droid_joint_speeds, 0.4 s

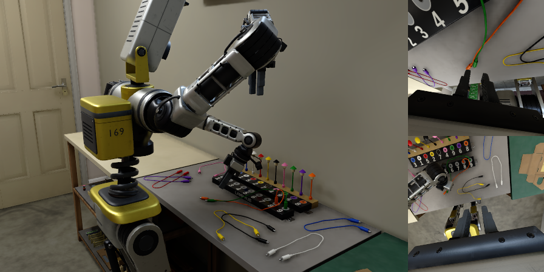R joints 153 46 -119 105 -46 100 -128, 343 -212 472, 0 0 -100, 0 -100 0, 25. L joints 70 -4 -95 61 89 -105 29, 371 0 81, -41 32 -85, -62 -79 0, 25. Torso joints 473. Base. Camera -415 -1078 643, 53 81 -27, 84 -55 -1

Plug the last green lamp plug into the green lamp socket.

[0.00, 0.00, 0.00, 0.00, 0.00, 0.00, 0.00, 0.77, -0.19, -0.45, -0.22, -0.96, -0.01, -0.15, -0.55, 0.78, 0.000, 0.000, 0.000, 0.000]
